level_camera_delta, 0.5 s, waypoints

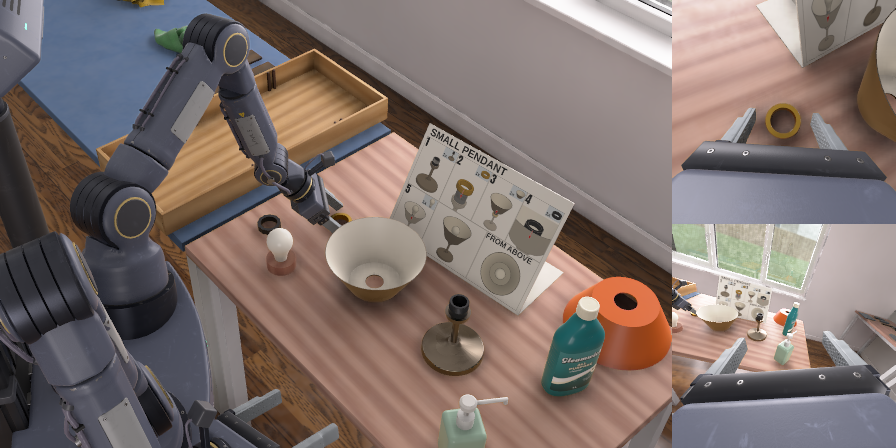R -51 985 641, 75 17 64, 66 -34 -67, 110. L 4 1302 1347, 62 78 9, 15 0 -99, 80. Base. Camera 1323, 0 70 71, 100 0 0

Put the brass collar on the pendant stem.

R500500500500500500500 L500500500500500500457 B500500500
